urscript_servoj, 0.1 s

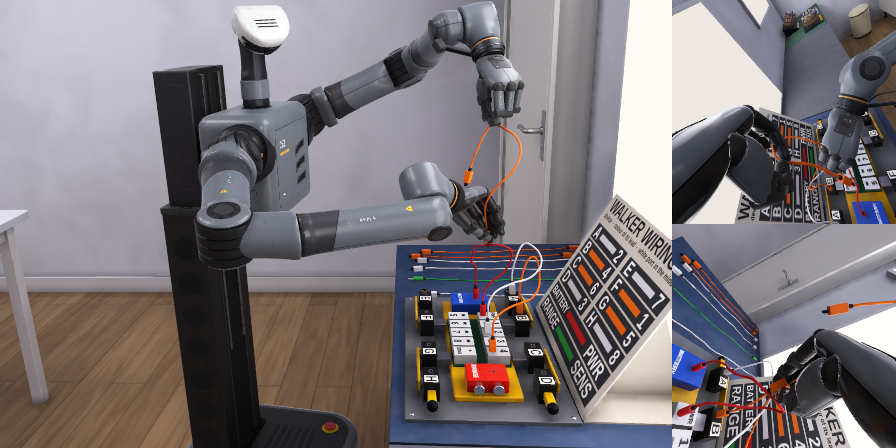R joints 27 74 -29 104 -63 37 105, 575 -163 222, 52 22 -82, 17 92 35, 0, tips 12 39 122, 24 57 127, 6 50 123, -13 48 121. L joints 107 40 -67 84 103 -68 13, 582 -105 424, 0 0 -100, -53 85 0, 0, tips 18 -38 108, 24 -50 109, 6 -45 64, -14 -43 56. Torso joints 557. Base. Camera 609 -1358 623, -26 92 -30, 97 26 -5
servoj([0.4785, 1.2940, -0.5051, 1.8136, -1.0918, 0.6416, 1.8249]) # right
rq_move(255) # right
set_thumb([0.012, 0.039, 0.122]) # right
set_index([0.024, 0.057, 0.127]) # right
set_middle([0.006, 0.050, 0.123]) # right
set_ring([-0.013, 0.048, 0.121]) # right
servoj([1.8708, 0.7029, -1.1691, 1.4660, 1.8038, -1.1873, 0.2270]) # left
rq_move(255) # left
set_thumb([0.018, -0.038, 0.108]) # left
set_index([0.024, -0.050, 0.109]) # left
set_middle([0.006, -0.045, 0.064]) # left
set_ring([-0.014, -0.043, 0.056]) # left
set_torso([0.557])
set_base([0.000, 0.000, 0.0000])

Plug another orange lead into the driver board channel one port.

servoj([0.3301, 1.2372, -0.4334, 1.7710, -0.9974, 0.6180, 1.6914]) # right
set_thumb([0.020, 0.067, 0.109]) # right
set_index([0.022, 0.032, 0.115]) # right
set_middle([0.006, 0.043, 0.120]) # right
servoj([1.8262, 0.6804, -1.2259, 1.4840, 1.7581, -1.1028, 0.2359]) # left
set_thumb([0.019, -0.048, 0.102]) # left
set_index([0.023, -0.040, 0.102]) # left
set_middle([0.006, -0.044, 0.064]) # left
set_ring([-0.013, -0.042, 0.056]) # left
set_torso([0.558])
set_base([0.000, 0.000, 0.0002])
